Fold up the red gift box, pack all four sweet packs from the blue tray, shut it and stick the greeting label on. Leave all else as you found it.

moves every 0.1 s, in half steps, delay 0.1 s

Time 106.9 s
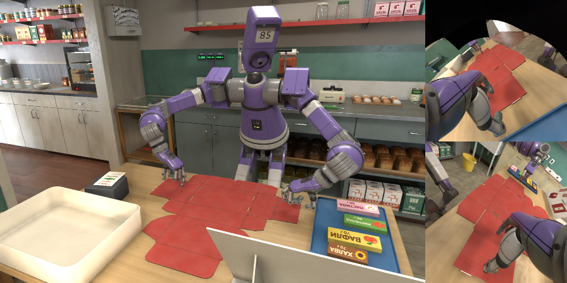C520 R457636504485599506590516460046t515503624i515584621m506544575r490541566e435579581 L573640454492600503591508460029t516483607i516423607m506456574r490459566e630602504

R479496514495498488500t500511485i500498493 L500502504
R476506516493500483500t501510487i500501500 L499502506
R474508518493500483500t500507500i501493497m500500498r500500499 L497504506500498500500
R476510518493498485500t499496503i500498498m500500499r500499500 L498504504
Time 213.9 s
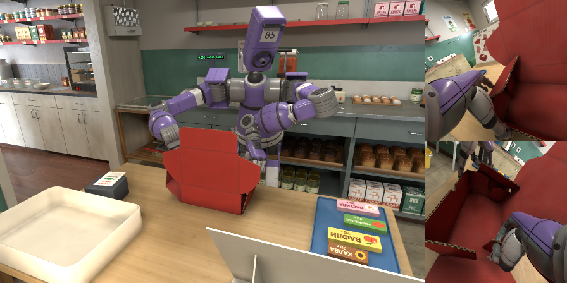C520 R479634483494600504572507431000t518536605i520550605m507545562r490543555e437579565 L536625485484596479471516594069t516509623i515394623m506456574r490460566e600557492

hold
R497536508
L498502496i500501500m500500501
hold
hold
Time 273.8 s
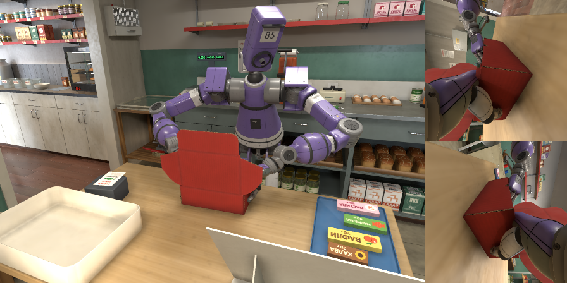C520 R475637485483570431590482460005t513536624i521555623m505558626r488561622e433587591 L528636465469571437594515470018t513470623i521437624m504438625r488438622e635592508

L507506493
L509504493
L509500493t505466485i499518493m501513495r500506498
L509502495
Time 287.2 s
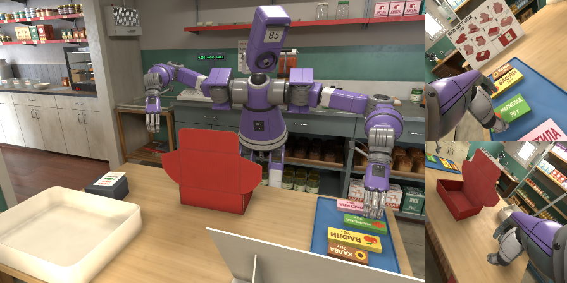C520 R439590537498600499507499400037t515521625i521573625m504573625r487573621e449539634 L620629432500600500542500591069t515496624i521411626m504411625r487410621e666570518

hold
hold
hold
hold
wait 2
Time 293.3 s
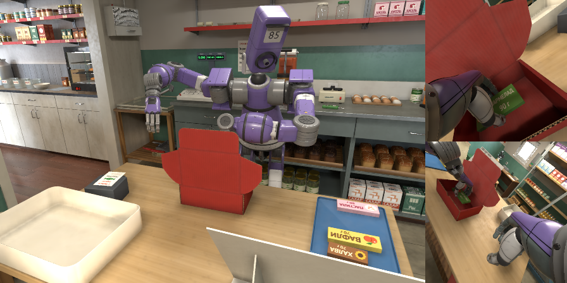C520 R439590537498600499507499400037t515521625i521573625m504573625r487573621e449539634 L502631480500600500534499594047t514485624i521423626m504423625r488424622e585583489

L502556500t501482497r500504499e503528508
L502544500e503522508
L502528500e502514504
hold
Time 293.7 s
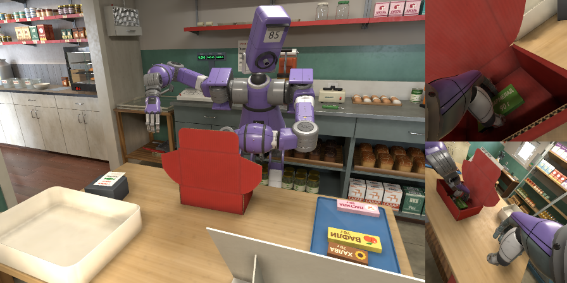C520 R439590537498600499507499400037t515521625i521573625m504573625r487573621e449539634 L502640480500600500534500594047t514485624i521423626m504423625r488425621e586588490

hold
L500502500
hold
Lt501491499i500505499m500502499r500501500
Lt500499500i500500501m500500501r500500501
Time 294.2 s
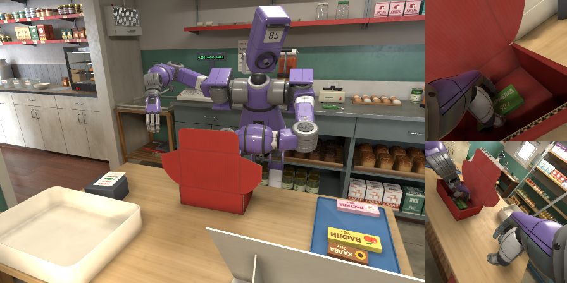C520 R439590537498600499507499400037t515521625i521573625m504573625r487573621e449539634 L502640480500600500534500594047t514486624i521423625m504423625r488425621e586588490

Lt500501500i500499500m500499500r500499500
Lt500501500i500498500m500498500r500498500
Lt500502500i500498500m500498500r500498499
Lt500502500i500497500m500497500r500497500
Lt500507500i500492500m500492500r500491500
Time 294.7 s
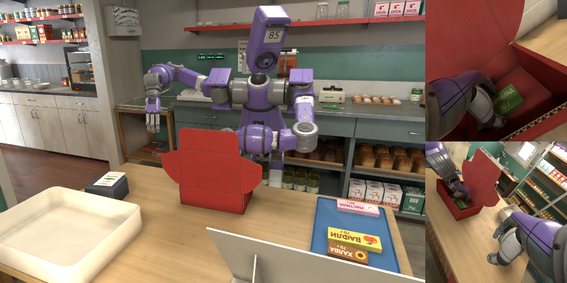C520 R439590537498600499507499400037t515521625i521573625m504573625r487573621e449539634 L502640480500600500534500594053t514489624i521420626m503420625r487422621e586588490

Lt501505500r500491500
hold
hold
hold
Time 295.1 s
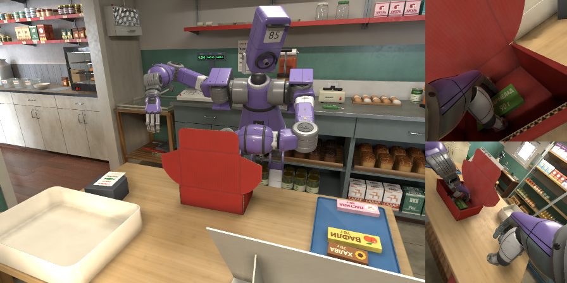C520 R439590537498600499507499400037t515521625i521573625m504573625r487573621e449539634 L502640480500600500534500594065t515493624i521413626m503413625r487413621e586588490

hold
L502484500
L506454501
L512424501
L514402503e510450483
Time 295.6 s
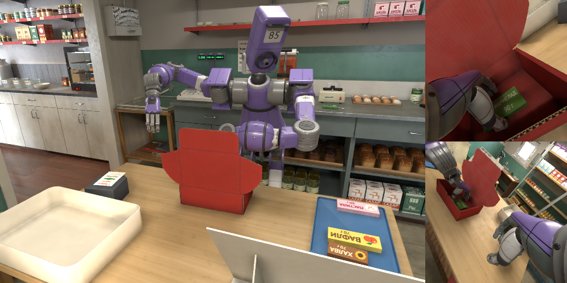C520 R439590537498600499507499400037t515521625i521573625m504573625r487573621e449539634 L504631480500600500534500594065t515493624i521413626m503413625r487413621e587584489

L532400497e522446482
L564410486e558454481
L599438475e596468485
L628472463e629486496
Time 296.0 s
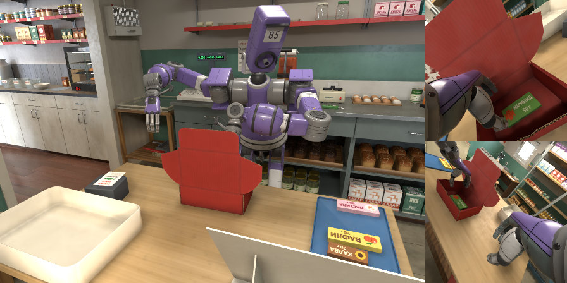C520 R439590537498600499507499400037t515521625i521573625m504573625r487573621e449539634 L516613478499600500534500594065t515493624i521413626m503413625r487413621e599574485

L644492457500502498500e650494512
L646498457e656490528
L643498455e651486544
L641500449e645486559
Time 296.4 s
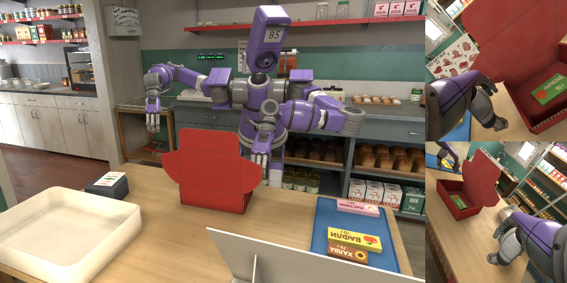C520 R439590537498600499507499400037t515521625i521573625m504573625r487573621e449539634 L548611468500600500535500594065t515493624i521413626m503413625r487413621e632572491

L631504434502502500500e617482563
L618508412
L606512397500502500500
L597516386
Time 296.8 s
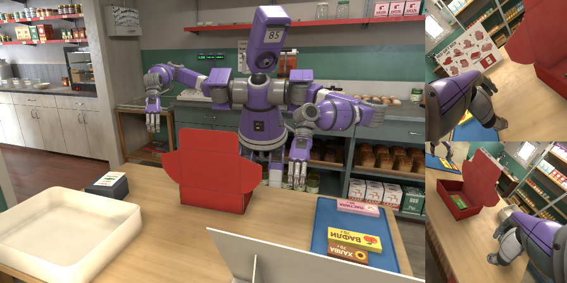C520 R439590537498600499507499400037t515521625i521573625m504573625r487573621e449539634 L574613451500600501536500593065t515493624i521413626m503413625r487413621e653570503

L593516380
L589516382
L587524385498502500500e487500489
L582536391
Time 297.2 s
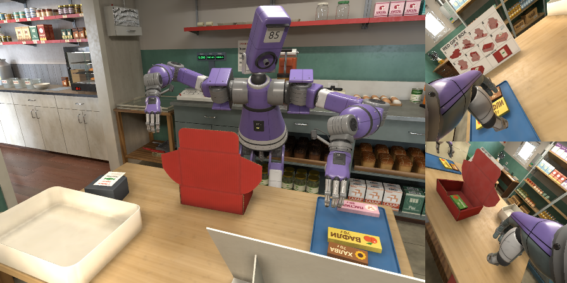C520 R439590537498600499507499400037t515521625i521573625m504573625r487573621e449539634 L594617425500600501537499593065t515493624i521413626m503413625r487413621e653570503

L560548419
L528566460
L503556490
L498530500
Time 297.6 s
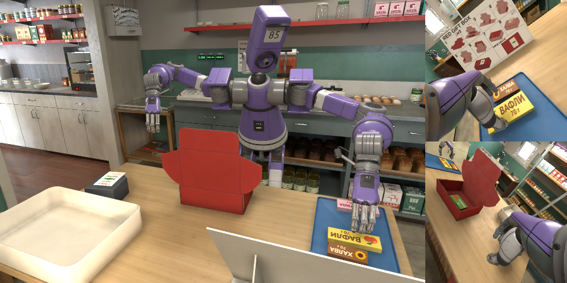C520 R439590537498600499507499400037t515521625i521573625m504573625r487573621e449539634 L602628414500600500537500593065t515493624i521413626m503413625r487413621e649574501

hold
L498502502
hold
L506506499
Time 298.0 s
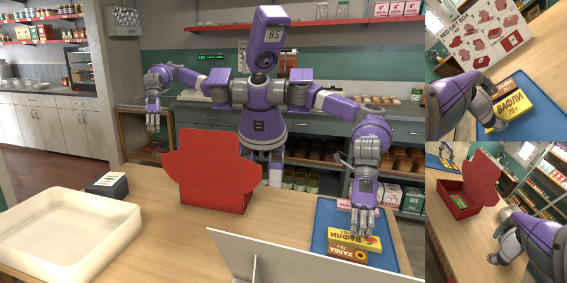C520 R439590537498600499507499400037t515521625i521573625m504573625r487573621e449539634 L602629414500600500537500593065t515493624i521413626m503413625r487413621e649575501

L521514492500502500500
L525524490500504500500
L512534495
L502540498
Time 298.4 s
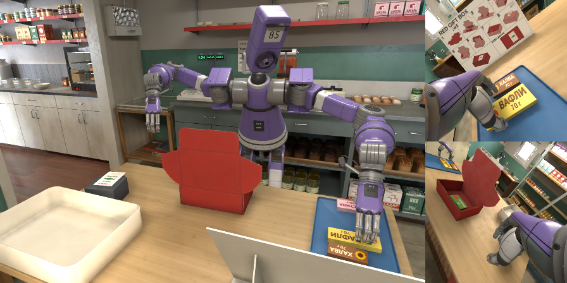C520 R439590537498600499507499400037t515521625i521573625m504573625r487573621e449539634 L606634413500600500539500592065t515493624i521413626m503413625r487413621e649576501

L500540500
L500532500
hold
L500504500
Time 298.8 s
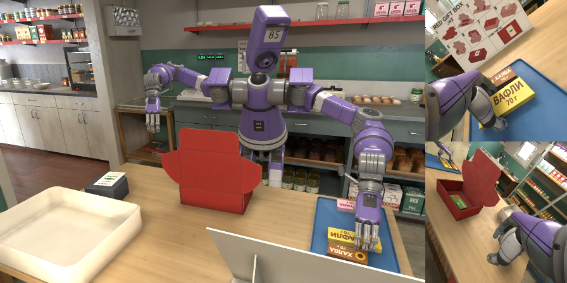C520 R439590537498600499507499400037t515521625i521573625m504573625r487573621e449539634 L606640413500600500539500592065t515493624i521413626m503415625r487413621e647579501

Lm501498500
hold
Lt500494500i500503499m500505500r500505500
hold
Li500504500r500505500
Lt500496500i500506500m500500501r500505500
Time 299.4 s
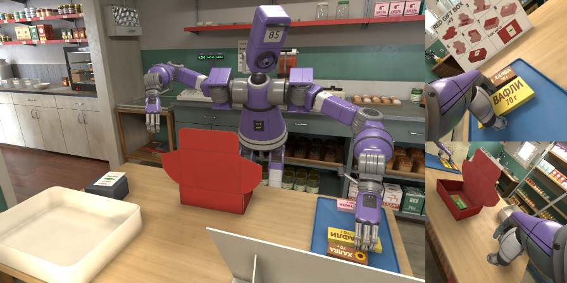C520 R439590537498600499507499400037t515521625i521573625m504573625r487573621e449539634 L606641413500600500539500592056t515489624i521416625m504418625r488417621e647579501

Lt500496500m500499500r500505500
Lt500496500i500505500r500505500
Li500501500m500502500r500500501
Lt500489499i500504500m500504500r500501500
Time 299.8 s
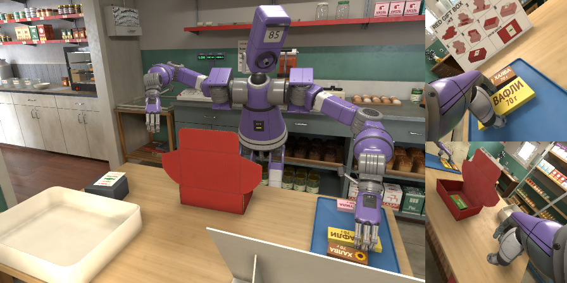C520 R439590537498600499507499400037t515521625i521573625m504573625r487573621e449539634 L606641413500600500539500592053t515487624i521420625m504418625r487421622e647579501

Lt501482497i500508499m500506499r500502500
Li500509499r500503499
Lt500482497i500511499m500506499
hold
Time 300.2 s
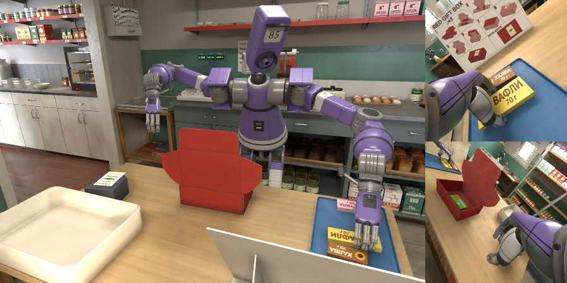C520 R439590537498600499507499400037t515521625i521573625m504573625r487573621e449539634 L606641413500600500539500592050t516485624i521420625m504420625r487421621e647579501

Li500511499
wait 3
L500484500
L500454500
L500422502e514464499
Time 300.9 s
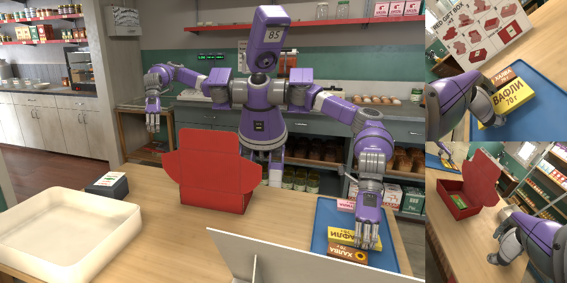C520 R439590537498600499507499400037t515521625i521573625m504573625r487573621e449539634 L606636413500600500539500592050t516485624i521420625m504420625r487421621e648578501

L498402504
L484400519
L462412547
L439438575
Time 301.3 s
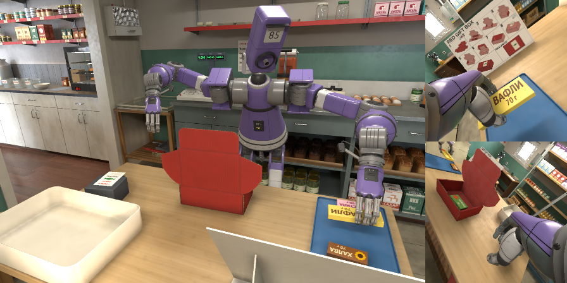C520 R439590537498600499507499400037t515521625i521573625m504573625r487573621e449539634 L602616418500600500539500592049t516485624i521420625m504420625r487421621e652570503

L425470592502498500500
L414490603502498500500e513492511
L412498606502498500500
L412498606
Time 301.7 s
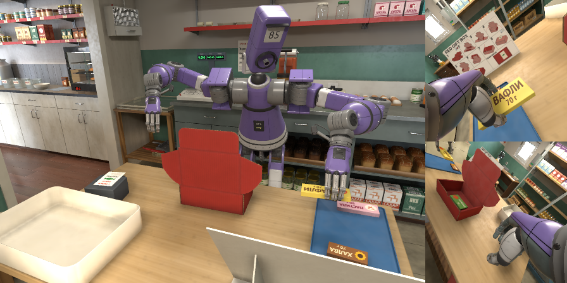C520 R439590537498600499507499400037t515521625i521573625m504573625r487573621e449539634 L585612438500600499537501593049t516485624i521420625m504420625r487421621e655568505

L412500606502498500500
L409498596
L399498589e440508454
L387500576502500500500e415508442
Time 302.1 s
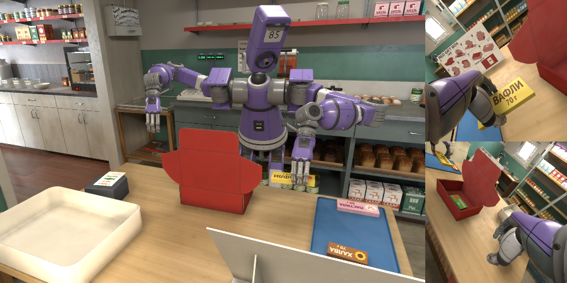C520 R439590537498600499507499400037t515521625i521573625m504573625r487573621e449539634 L565611460500600500536500593049t516485624i521420625m504420625r487421621e648570499

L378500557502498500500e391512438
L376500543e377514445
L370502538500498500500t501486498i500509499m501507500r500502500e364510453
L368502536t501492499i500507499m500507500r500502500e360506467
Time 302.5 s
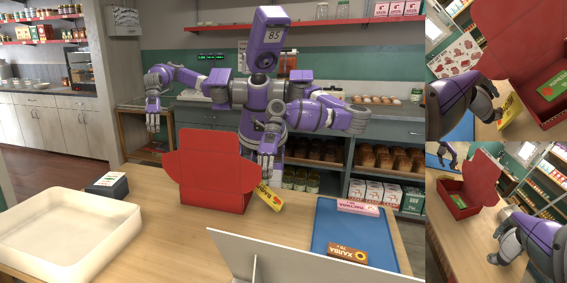C520 R439590537498600499507499400037t515521625i521573625m504573625r487573621e449539634 L538611470500600500535500594024t516468622i521431624m504426625r487423621e622573487

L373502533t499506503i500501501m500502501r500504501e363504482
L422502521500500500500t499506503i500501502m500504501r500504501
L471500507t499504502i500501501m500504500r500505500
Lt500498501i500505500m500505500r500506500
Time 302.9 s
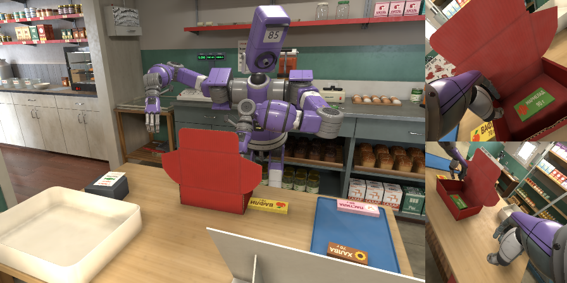C520 R439590537498600499507499400037t515521625i521573625m504573625r487573621e449539634 L520612475500600500534500594022t515471624i521434626m504432625r487428622e603573485

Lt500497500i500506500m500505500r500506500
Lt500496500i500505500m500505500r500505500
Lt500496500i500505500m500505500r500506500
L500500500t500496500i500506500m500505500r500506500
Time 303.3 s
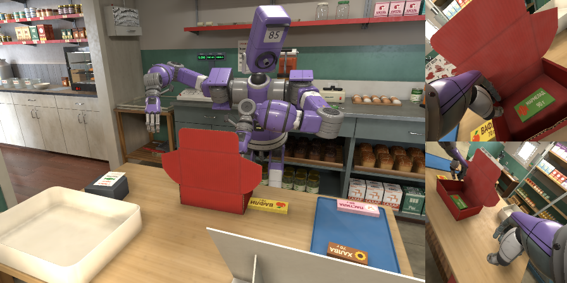C520 R439590537498600499507499400037t515521625i521573625m504573625r487573621e449539634 L520611475500600500534500594012t515466624i521441626m504439625r487435622e603573485

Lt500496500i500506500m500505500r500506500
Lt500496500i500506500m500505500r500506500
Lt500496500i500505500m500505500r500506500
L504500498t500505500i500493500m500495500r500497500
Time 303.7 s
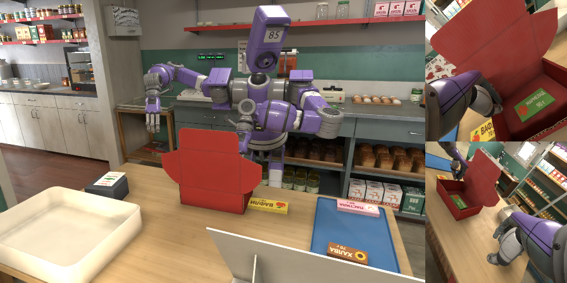C520 R439590537498600499507499400037t515521625i521573625m504573625r487573621e449539634 L520611475500600500534500594000t515462625i521448626m504445626r487443622e603573485

L517500493t500512500i500486499m500488500r500491499
L529500489500498500500t500517500i500482500m500484500r500486500
L542502482t500518500i500481500m500483500r500484500
L550502478500498500500t500518500i500481500m500484500r500483500
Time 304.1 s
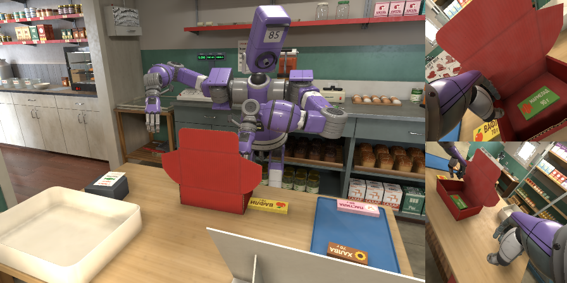C520 R439590537498600499507499400037t515521625i521573625m504573625r487573621e449539634 L526612472500600500534500594034t515478625i521429626m504428626r487429622e609573485

L556502477t500518500i500482500m500482500r500481500
L556502477500498500500t500514500i500486500m500486500r500485500
L558502475e561490512
L558506475500498500500
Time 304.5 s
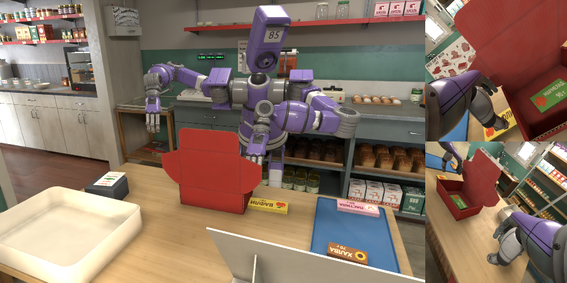C520 R439590537498600499507499400037t515521625i521573625m504573625r487573621e449539634 L538612467500600500533500595072t515496625i521410626m504410626r487410622e622573487

L556512477
L550524480500498500500
L535540485500498500500
L521554490
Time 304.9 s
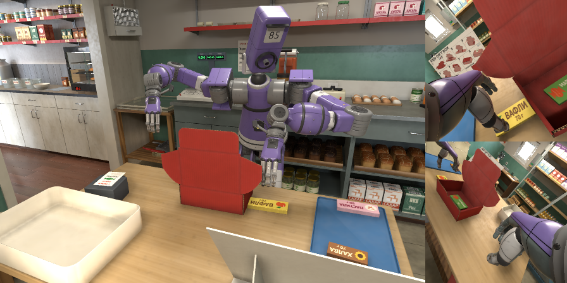C520 R439590537498600499507499400037t515521625i521573625m504573625r487573621e449539634 L549617463500600500531500595074t515498625i521409626m504409626r487409622e632575491

L509556495
L502552498
L500542500
L500530500e500506502
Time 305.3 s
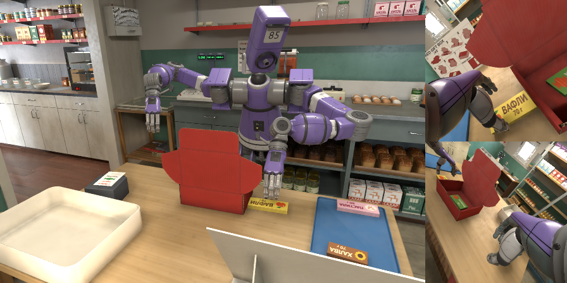C520 R439590537498600499507499400037t515521625i521573625m504573625r487573621e449539634 L550628462500600500531500595074t515498625i521409626m504409626r487409622e633580493

L500514500
hold
hold
L500522502
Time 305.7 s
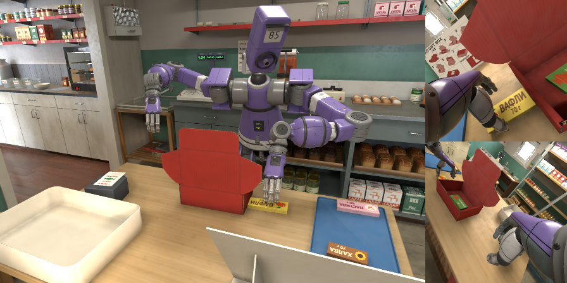C520 R439590537498600499507499400037t515521625i521573625m504573625r487573621e449539634 L550630462500600500531500595074t515498625i521409626m504409626r487409622e633580493

L500544502
L500552500
L500548498
L500530500
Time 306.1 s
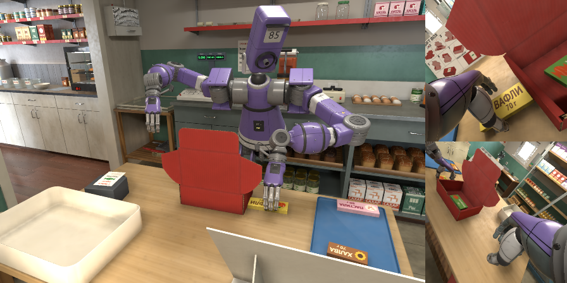C520 R439590537498600499507499400037t515521625i521573625m504573625r487573621e449539634 L550640462500600500531500595074t515498625i521409626m504409626r487409622e633585494

hold
hold
hold
Lt500496500i500503500m500505500r500505500
hold
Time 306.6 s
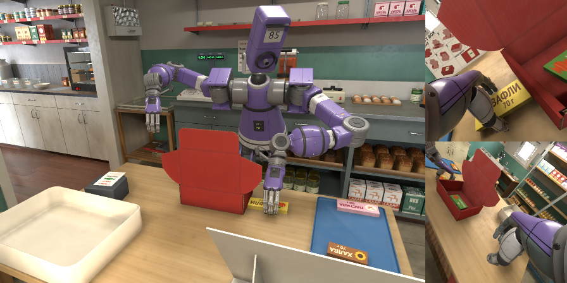C520 R439590537498600499507499400037t515521625i521573625m504573625r487573621e449539634 L550641462500600500531500595072t515497625i521410626m504410626r487410622e633586495

Lt500496500m500505500r500505500
Lt500496500i500503500m500505500r500505500
Lm500505500r500505500
Lt500497500i500503500m500505500r500505500
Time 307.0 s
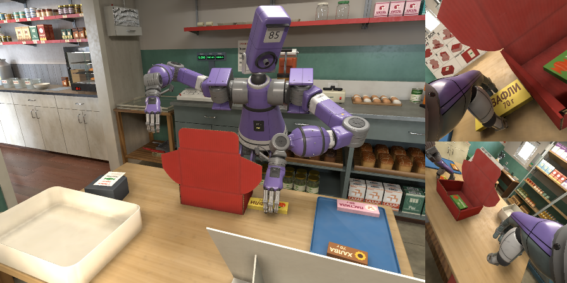C520 R439590537498600499507499400037t515521625i521573625m504573625r487573621e449539634 L550641462500600500531500595061t515492625i521414626m504417626r487417622e633586495

Lt500497500i500503500m500505500r500505500
Lt500496500i500503500m500505500r500505500
Lt500496500i500503500m500506500r500505500
Lt500501500i500504500m500501500r500505500
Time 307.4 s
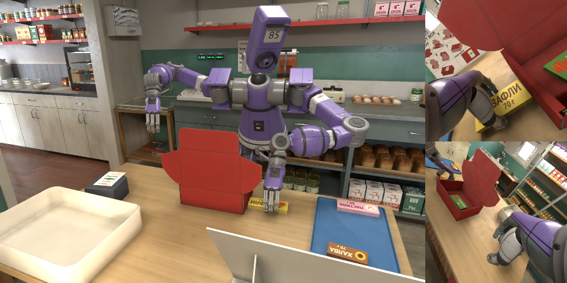C520 R439590537498600499507499400037t515521625i521573625m504573625r487573621e449539634 L550641462500600500531500595055t516490625i521417626m504422626r487423622e633586495

Li500504500r500500499
Li500505500r500499500
Li500506500
Li500506500
